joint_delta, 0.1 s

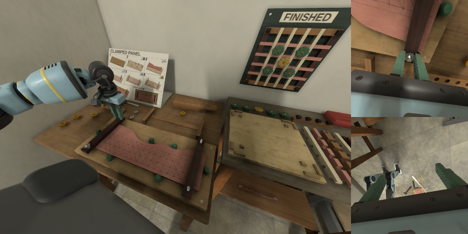R joints 157 83 -104 124 104 -103 42, 379 -399 955, 0 1 -100, 1 -100 -1, 110. L joints 117 80 -80 103 -91 94 31, 460 484 859, 0 1 -100, -14 99 1, 20. Torso joints 320. Base. Head 29 41. Camera 215 40 1228, 66 36 -66, 48 -88 0

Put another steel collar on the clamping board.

R500500500500500500500500 L499498500495503502498512 B500500500
